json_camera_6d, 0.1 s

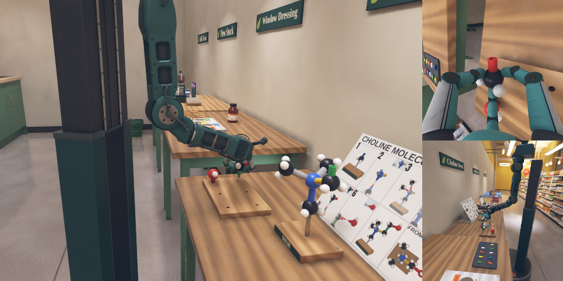R 110 94 1189, 5 56 82, -20 81 -54, 36, tips 0 -25 152, 23 13 152, -23 13 152. Base. Camera 489, 2 -97 -26
{"arm": {"position": [0.110, 0.094, 1.189], "rotation": [0.978, 0.142, -0.155, -0.204, 0.814, -0.544], "gripper": 0.036, "thumb": [0.000, -0.025, 0.152], "index": [0.023, 0.013, 0.152], "middle": [-0.023, 0.013, 0.152]}, "base": [0.000, 0.000, 0.000]}

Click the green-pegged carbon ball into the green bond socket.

{"arm": {"position": [0.128, 0.077, 1.159], "rotation": [0.957, 0.169, -0.235, -0.272, 0.803, -0.530], "gripper": 0.021, "thumb": [0.000, -0.008, 0.144], "index": [0.002, 0.001, 0.141], "middle": [-0.002, 0.001, 0.141]}, "base": [0.000, 0.000, 0.000]}
